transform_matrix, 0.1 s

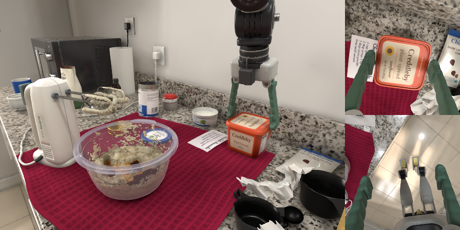R 430 45 331, 0 0 -100, 0 -100 0, 124. L 713 578 97, 14 17 -98, 79 -62 0, 105. Camera 541 8 327, -7 93 -37, 100 7 -1
right matrix: 1.000 -0.002 0.003 0.430 -0.002 -1.000 0.002 0.045 0.003 -0.002 -1.000 0.331; gripper: 0.124
left matrix: 0.601 0.788 0.136 0.713 0.770 -0.616 0.167 0.578 0.216 0.005 -0.976 0.097; gripper: 0.105

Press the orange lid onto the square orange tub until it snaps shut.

right matrix: 1.000 -0.002 0.003 0.430 -0.002 -1.000 0.002 0.046 0.003 -0.002 -1.000 0.332
left matrix: 0.602 0.788 0.129 0.712 0.770 -0.616 0.168 0.579 0.212 -0.002 -0.977 0.104; gripper: 0.094
